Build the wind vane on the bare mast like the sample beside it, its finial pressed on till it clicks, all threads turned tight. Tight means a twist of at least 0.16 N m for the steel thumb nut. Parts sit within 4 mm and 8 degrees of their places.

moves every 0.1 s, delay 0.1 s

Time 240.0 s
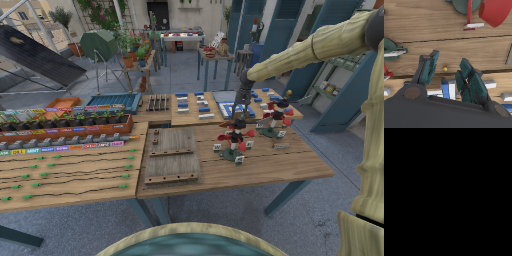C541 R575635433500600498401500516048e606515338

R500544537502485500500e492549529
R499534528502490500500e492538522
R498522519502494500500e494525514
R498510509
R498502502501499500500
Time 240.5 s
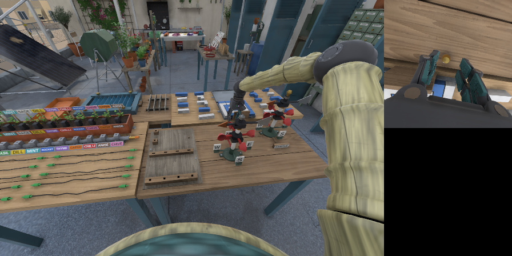C541 R576654448500600499400500496048e602534348

hold
R499499500
hold
hold
R501507499
R504515498
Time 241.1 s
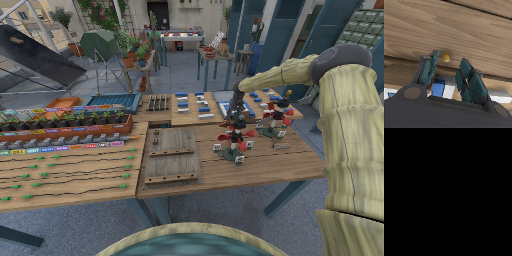C541 R575654448500600500400500496048e602534348

R504522498
R503524499
R501519499
R500512500
R499505500
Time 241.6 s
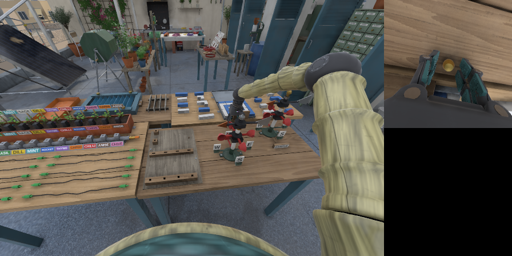C541 R577665448500600500400500495048e602540351

hold
hold
R500499500500500500465
hold
hold
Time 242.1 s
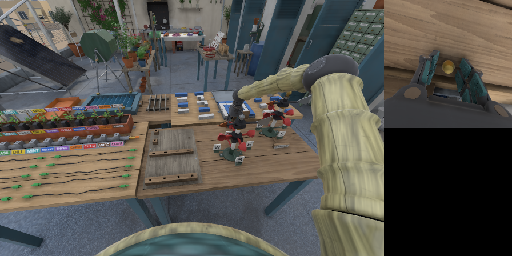C541 R577666448500600500400500495048e602540351

hold
hold
hold
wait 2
R500487499500498500500
R499473497500496500500e506484492
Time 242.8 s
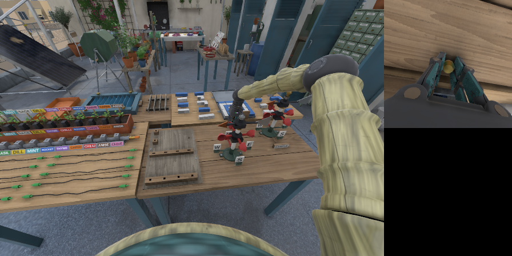C541 R577666448500600500400500495022e602539350

R497456490500490500500e511472485
R494446482500484500500e514463479
R491443476500479500500e517460474
R490443471500476500500e519462472
R490445468500474500500e520464470
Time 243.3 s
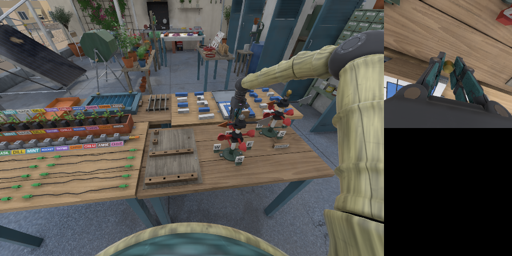C541 R575643441500600501404500472022e609524341

R490447466499473500500e520468469
R490448465499472500500e520472468
R488449463499471500500e521474467
R488451460499471500500e521477467
R487453458499472500500e522480466
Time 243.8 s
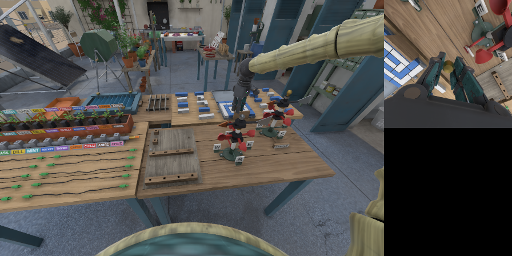C541 R569611420500600501434501425022e622503319

R487456455499473500500
R486460452499474500500
R485468450499477500500
R485475450499480500500e519491470
R488486460499486500500e516497479
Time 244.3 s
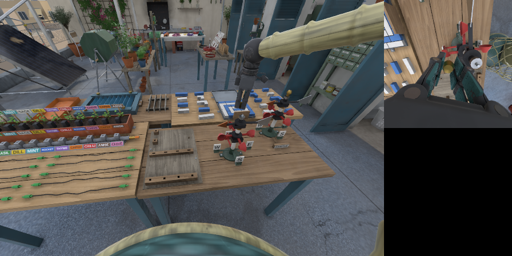C541 R562590394500600501476501403022e633495301

R492495472499492500500
R495500486
R497500496499499500500
hold
hold
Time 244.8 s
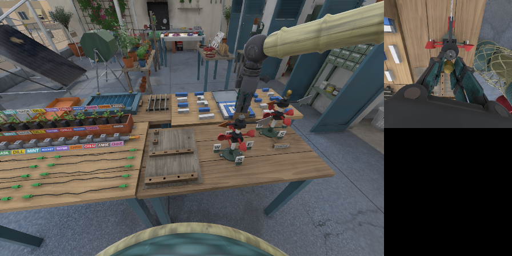C541 R559588384500600500487500401022e635494297

hold
hold
R505500498
R509501497
R508502498
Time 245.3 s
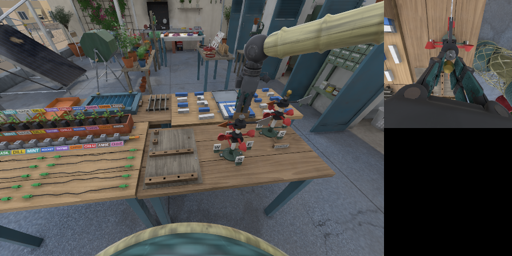C541 R560588383500600500487500401022e637495296

R504503499
R500504500
R499504500
R499504499
R499504499
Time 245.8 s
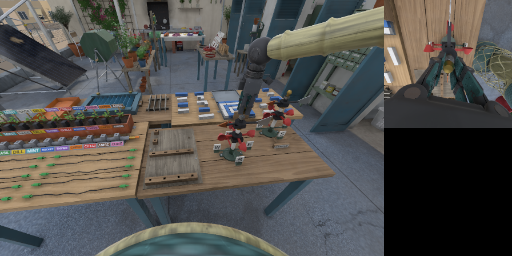C541 R562590383500600500487500401022e638495296

R499505500
R499505500
R500503500
R500501500
hold
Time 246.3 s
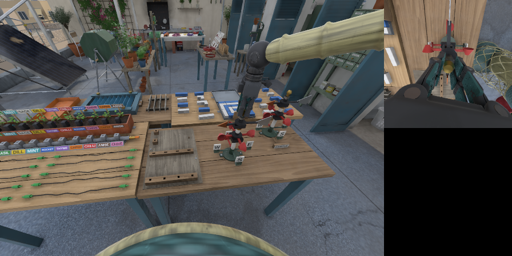C541 R562593383500600500487500401022e637496297

hold
R499503500
R499506500
R500509500
R500511500
R500511500
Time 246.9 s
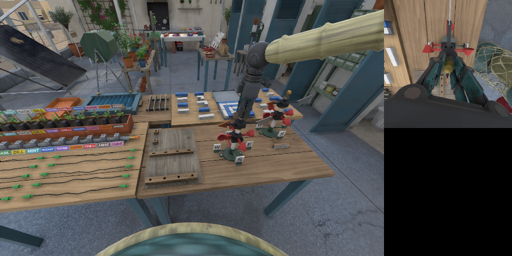C541 R562593383501600501487501401022e637496298

hold
R499509501
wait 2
R499506501
R499503501e502503502
R499500501e502503501
